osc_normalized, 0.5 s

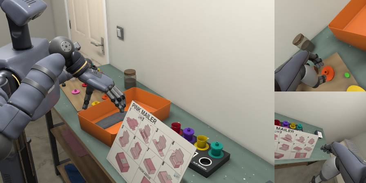R 459 -199 1321, 0 0 -100, 97 26 0, 96, tips 15 -12 123, 21 106 124, 4 106 125, -13 107 122, -28 104 102. L 129 619 948, 0 0 -100, -69 -73 0, 27, tips 15 -26 124, 24 -68 125, 7 -68 126, -10 -40 66, -22 -39 60. Base. Camera 792 -974 1783, -24 86 -44, 96 26 -2

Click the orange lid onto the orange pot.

[0.000, 0.000, 0.000, 0.000, 0.000, 0.000, -1.00, 0.000, 0.000, 0.000, 0.000, 0.000, 0.000, 0.000, 0.000, 0.000, 0.000, 0.000, 0.000, 0.000, 0.000, 0.000, 0.002, -0.004, -0.076, 0.000, 0.000, 0.000, 0.42, 0.000, 0.000, 0.000, 0.000, 0.000, 0.000, 0.000, 0.000, 0.000, 0.000, 0.000, 0.000, 0.000, 0.000, 0.000, 0.000, 0.000, 0.000]
